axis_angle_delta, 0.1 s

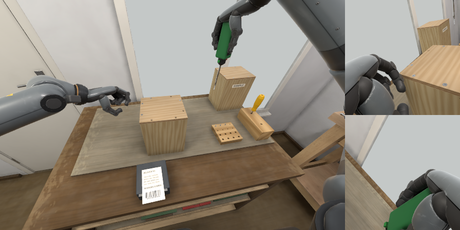R 587 -249 449, 1 1 -100, 96 29 1, 35, tips 6 20 122, 25 69 124, 6 74 124, -15 76 121. L 540 125 253, -2 -46 -89, -82 52 -25, 8, tips 17 -30 107, 25 -64 109, 6 -44 75, -13 -40 66. Base. Head -8 43. Camera 133 -12 575, 73 -10 -68, -14 -99 0

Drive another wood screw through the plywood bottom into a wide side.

right position: 0.3 5.2 0.1; rotation: 0.26 -0.89 0.37 0.2; gripper: 2.0; thumb: 1.1 4.7 -2.0; index: -0.2 -2.4 -0.9; middle: 0.0 -1.5 -0.4; ring: 0.1 -0.7 -0.1
left position: 0.0 0.0 0.0; rotation: -0.99 0.04 -0.15 0.1; gripper: 0.8; thumb: 0.0 0.1 0.1; index: 0.0 0.0 0.0; middle: 0.0 0.0 0.0; ring: 0.0 0.0 -0.1
base: 0.0 0.0 0.0
